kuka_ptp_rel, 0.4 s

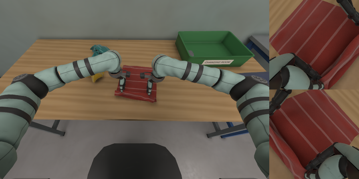R joints 68 44 -63 104 100 -101 105, 444 -81 47, -53 11 -84, 85 1 -53, 0, tips 14 34 105, 19 43 106, 4 43 105. L joints 70 40 -63 95 102 -102 86, 464 71 47, -54 4 -84, -81 23 53, 0, tips 14 -34 105, 18 -44 106, 4 -41 105. Torso joints 223. Base. Head 0 48. Camera 148 0 534, 55 0 -84, 0 -100 0

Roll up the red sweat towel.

R: PTP_REL {A1 0.40, A2 0.99, A3 -1.45, A4 5.47, A5 -1.47, A6 -0.97, A7 3.92}
L: PTP_REL {A1 -1.16, A2 3.40, A3 -1.02, A4 9.01, A5 -2.84, A6 0.51, A7 7.00}
